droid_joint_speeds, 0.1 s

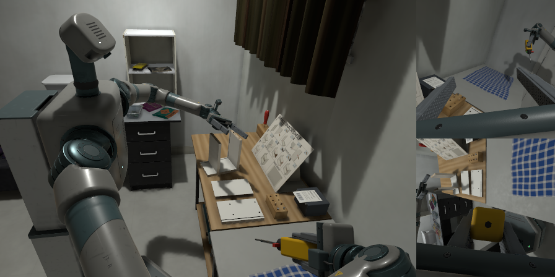R joints 56 65 -34 86 -61 98 -148, 568 -407 395, 0 72 -69, -14 -69 -71, 42. L joints 33 69 -48 101 -13 40 -76, 600 278 324, 41 -91 -6, -81 -39 43, 128. Torso joints 756. Base. Camera 272 -763 909, 16 85 -50, 99 -16 4

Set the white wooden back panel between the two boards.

[0.00, 0.00, 0.00, 0.01, 0.00, 0.00, 0.00, 0.75, -0.08, 0.29, -0.16, 0.57, 0.31, -0.85, 0.77, 0.00, 0.000, 0.000, 0.000, 0.00]
